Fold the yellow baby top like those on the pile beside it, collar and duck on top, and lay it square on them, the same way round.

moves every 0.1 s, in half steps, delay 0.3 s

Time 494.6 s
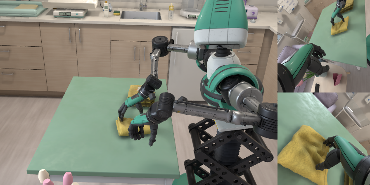C527 R496706579500600500400500491087t514496624i521598625m504597625r487598622l472598606e533639665 L510664481500600500563500422039t515480624i521426625m504426625r488425622l473424609e605624451

R494500499
R496500499
R498500498
hold
hold
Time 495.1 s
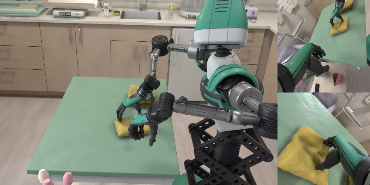C527 R494706579500600500400500491087t514496624i521598625m504598625r487598622l473597606e533638664 L510664481500600500563500422039t515480624i521426625m504426625r488425622l473424609e605624451

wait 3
R500498500
R500494500
R500488500
R502484500
R502482498t500503500i500497500m500497500r500498500l500497501
R502482498500492500500t500509500i500492500m500492500r500492500l500492503
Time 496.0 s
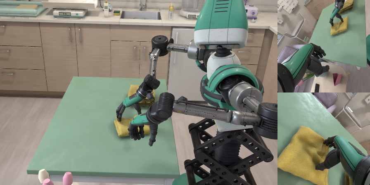C527 R494705578500600500400500491087t515496624i521598625m504598625r487598622l473597606e533637664 L510664481500600500563500422039t515480624i521426625m504426625r488425622l473424609e605624451

R503482495500484500500t500512500i500488500m500488500r500488500l500488503
R505480495500478500500t500512500i500488500m500488500r500488500l499488501
R505480495500474500500t500512500i500488500m500488500r500488500l499493499
R507480493500472500500t500511500i500488500m500488500r500488500l499496498
R507480491500472500500t501500500i500499500m500499500r500494500l500500499
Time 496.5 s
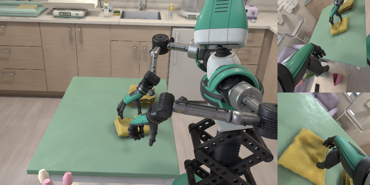C527 R495701578500600500401500483067t515506624i521587625m504588625r487588622l473584611e533636665 L510664481500600500563500422039t515480624i521426625m504426625r488425622l473424609e605624451

R511480488498472500500t501508499i500496499m500498499r500495500l500498500e508484511
R511480488498472500500t500501500i500497500m500497500
R512482486500470500500t500504500l500498500
R514484484500470500500t500506500i500497500m500499500
R514484484500470500500t501519496i500491498m500496499
